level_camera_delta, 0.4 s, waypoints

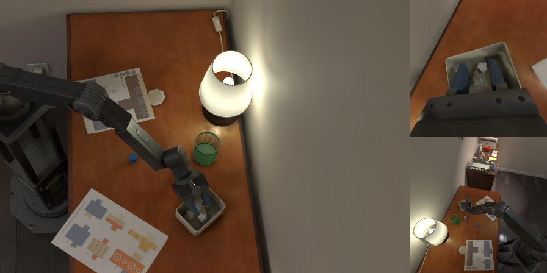R 140 1639 496, 47 61 -64, -80 0 -60, 38. Camera 2462, 9 91 41, 100 -9 0

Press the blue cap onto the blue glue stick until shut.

R470458528500496500500
